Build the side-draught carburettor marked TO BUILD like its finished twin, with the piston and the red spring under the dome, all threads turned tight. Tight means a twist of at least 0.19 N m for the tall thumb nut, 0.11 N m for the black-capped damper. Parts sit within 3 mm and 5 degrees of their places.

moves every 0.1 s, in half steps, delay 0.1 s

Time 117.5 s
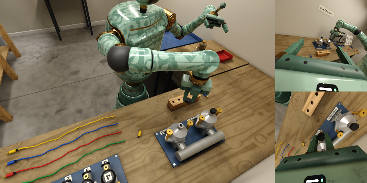C547 R555624345500600500600500492024e481567349 L617591461489508401402483510110e590641551

R465464407498420500500
R471476422496448500500
R477488442498472500500
R486504468
R496514486
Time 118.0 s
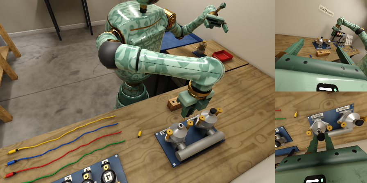C547 R547617325500600501590500543024e478565349 L617591461489508401402483510110e590641551

R500512496498500500500
hold
hold
hold
hold
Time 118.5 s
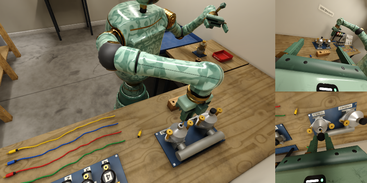C547 R547619324500600500590500543024e478566348 L616591461489508401402483510110e591641551

R496516502
R492532502500498500500
R492540500
R496538500
R498528500
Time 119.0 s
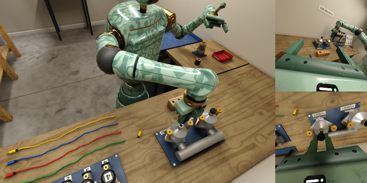C547 R546627324500600500590500544024e476570347 L616591461489508401402483510110e590641551

R498518502
R500514502
R500512500
R500508500
hold
